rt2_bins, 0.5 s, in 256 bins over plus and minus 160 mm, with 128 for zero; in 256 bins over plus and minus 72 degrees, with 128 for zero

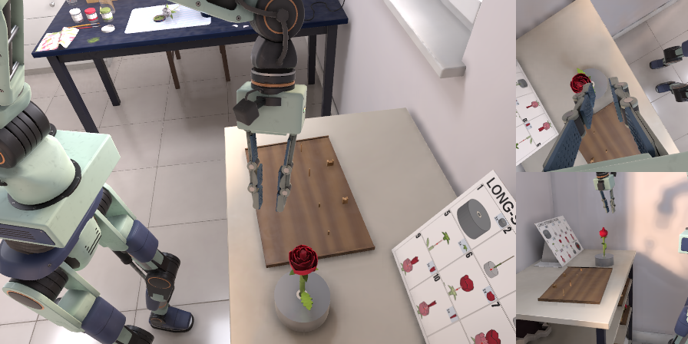R 525 -34 1142, -1 -37 -93, -100 0 1, 26. Base. Camera 624 -424 1629, -19 66 -73, 98 20 -8

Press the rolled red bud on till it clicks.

1 128 128 128 128 128 128 207 128 128 128
